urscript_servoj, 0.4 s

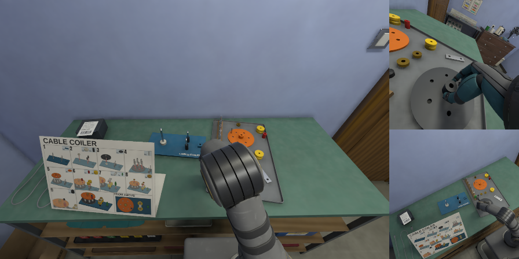R joints -47 28 -33 122 -37 47 157, 433 -23 35, 33 -8 -94, -25 -97 0, 16, tips 12 18 104, 13 58 105, 6 36 62. Torso joints 517. Base. Camera 23 158 675, 74 -1 -67, -2 -100 0
servoj([-0.8170, 0.4807, -0.5721, 2.1213, -0.6526, 0.8161, 2.7375])
rq_move(204)
set_thumb([0.012, 0.018, 0.104])
set_index([0.013, 0.058, 0.105])
set_middle([0.006, 0.036, 0.062])
set_torso([0.517])
set_base([0.000, 0.000, 0.0000])

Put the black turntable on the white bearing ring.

servoj([-0.8178, 0.4754, -0.5735, 2.1225, -0.6537, 0.8193, 2.7354])
rq_move(255)
set_thumb([0.013, 0.029, 0.102])
set_index([0.014, 0.046, 0.103])
set_middle([0.006, 0.036, 0.059])
set_base([0.000, 0.000, 0.0001])
